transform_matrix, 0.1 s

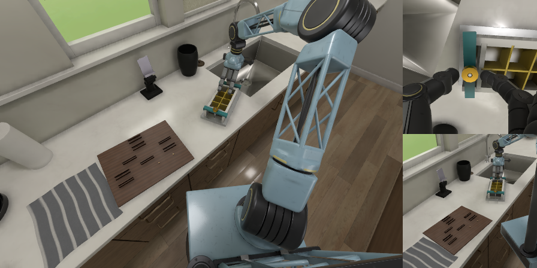R 820 -72 1020, 1 0 -100, -87 50 0, 35, tips 0 -30 176, 30 123 159, 0 28 178, -30 122 159. Camera 10 195 1675, 55 -6 -83, -11 -99 0
matrix: -0.500 -0.866 0.007 0.820 -0.866 0.500 0.004 -0.072 -0.007 -0.004 -1.000 1.020; gripper: 0.035; thumb: 0.000 -0.030 0.176; index: 0.030 0.123 0.159; middle: 0.000 0.028 0.178; ring: -0.030 0.122 0.159

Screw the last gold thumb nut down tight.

matrix: -0.096 -0.995 0.004 0.820 -0.995 0.096 0.007 -0.072 -0.007 -0.004 -1.000 1.020; index: 0.030 0.125 0.157; ring: -0.030 0.126 0.156
